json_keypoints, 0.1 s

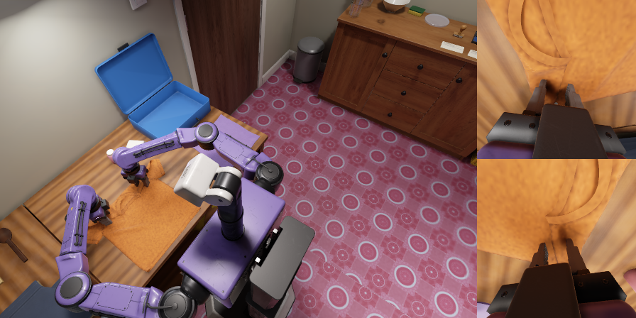R 590 -25 22, 0 0 -100, 87 49 0, 38. L 598 177 20, -1 0 -100, -87 49 1, 39. Base. Camera -128 196 1085, 33 -45 -83, -83 -56 -3
{"right": {"points": [589.9, -25.8, 141.9, 565.1, -39.4, 21.8, 615.2, -11.3, 22.0]}, "left": {"points": [598.6, 176.5, 140.3, 572.1, 190.9, 20.5, 623.2, 162.5, 20.1]}, "base": [0.0, 0.0, 0.000]}

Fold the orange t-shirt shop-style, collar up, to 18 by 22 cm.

{"right": {"points": [589.8, -25.7, 139.7, 565.2, -39.3, 19.6, 615.4, -11.2, 19.9]}, "left": {"points": [598.4, 176.7, 138.4, 572.0, 191.0, 18.6, 623.1, 162.7, 18.2]}, "base": [0.1, 0.0, 0.000]}
